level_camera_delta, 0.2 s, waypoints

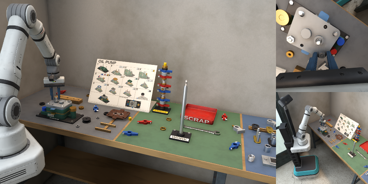R -467 561 1363, -1 100 0, -97 -1 -26, 26. Base. Camera 1459, 1 35 94, 100 -3 0

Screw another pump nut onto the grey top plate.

R500500500501438499500
